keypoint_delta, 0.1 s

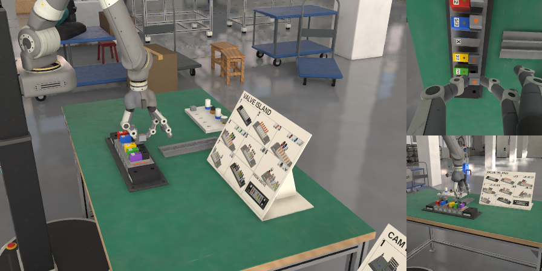R -222 677 1457, 0 100 0, 93 0 38, 19, tips 0 -22 175, 30 94 176, 0 20 178, -30 95 176. Base. Camera 809, 0 42 91, 100 0 0

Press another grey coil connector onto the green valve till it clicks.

R499515500514500504486500493t500529486i500500500m500455474r500499500 B500500500
